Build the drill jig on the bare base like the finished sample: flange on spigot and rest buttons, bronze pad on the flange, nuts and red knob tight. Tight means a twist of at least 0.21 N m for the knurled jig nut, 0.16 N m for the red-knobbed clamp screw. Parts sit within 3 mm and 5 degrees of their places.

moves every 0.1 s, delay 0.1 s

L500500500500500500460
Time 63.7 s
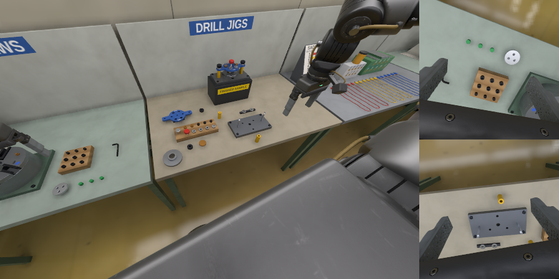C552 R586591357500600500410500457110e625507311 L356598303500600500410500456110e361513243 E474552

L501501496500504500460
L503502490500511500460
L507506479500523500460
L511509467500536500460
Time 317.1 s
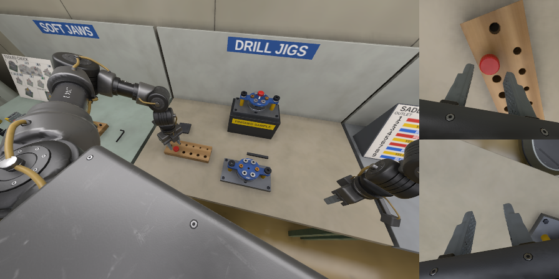C554 R615640281500600500405500468040e649545238 L453660353500600500571501570042e402558350 E528554

L501505500
L501511500
L501517500
L500519501501500499500
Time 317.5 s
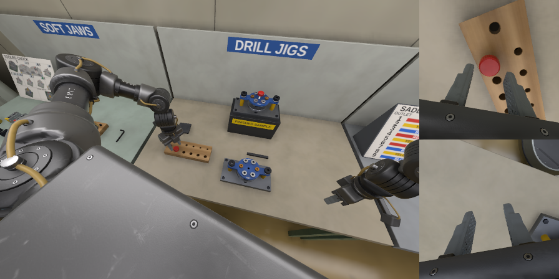C554 R615640281500600500405500468040e649545238 L453662353500600499571501570042e403559350 E528554

L500518500
L499515500
L499509500500500500500
hold
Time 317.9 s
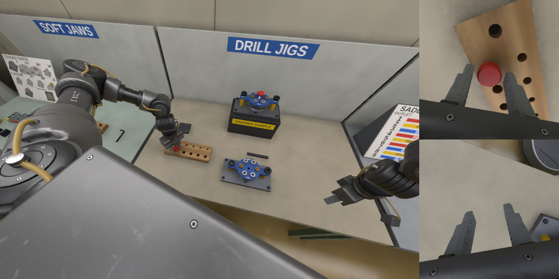C554 R615640281500600500405500468040e649545238 L453669354500600500571500570042e404563350 E528554

hold
L501500499500500500460
L500500499500500500460
L500500500500500500460
L500499500500500500463
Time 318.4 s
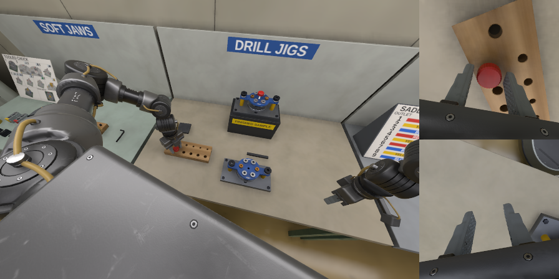C554 R615640281500600500405500468040e649545238 L453669353500600500571500570037e404563350 E528554

hold
hold
L500500500
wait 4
L500494500
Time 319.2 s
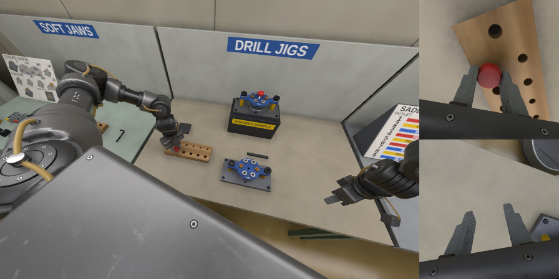C554 R615640281500600500405500468040e649545238 L453669354500600500571500570030e404563350 E528554

L500487500
L500476500
L502469499500499500500
L513464495500495500500e507478505
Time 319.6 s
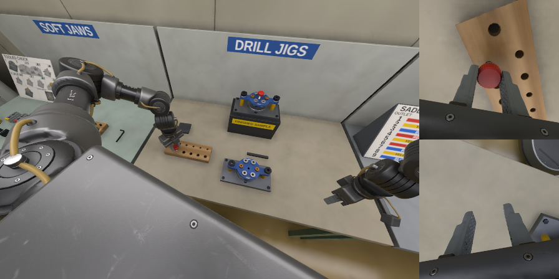C554 R615640281500600500405500468040e649545238 L453663354501600500571499570030e403561350 E528554

L526464491499490501500e519481511
L540472486499485501500e536486517
L548480484499482501500e546491519
L552487482500481500500
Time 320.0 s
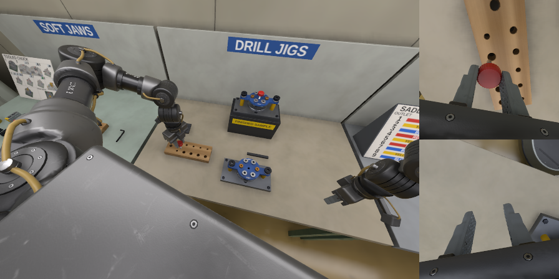C554 R615640281500600500405500468040e649545238 L464651350500600500560500580030e408554353 E528554

L552488482500481500500
L552488481500480500500
L552488481499480500500
Re500499500 L552488481499480500500e560487506
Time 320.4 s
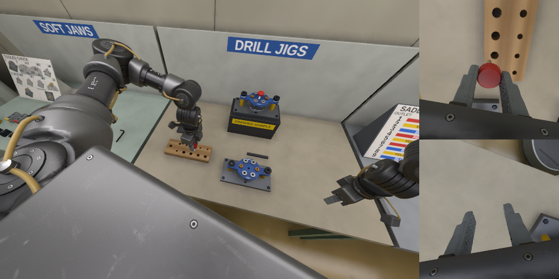C554 R615640281500600500405500468040e649545238 L483647343500600500538500592030e429553359 E528554

L553488481500480500500e562480503
L552488482500480500500e559483499
L553487482500480499500e557490494
L551488481500480499500
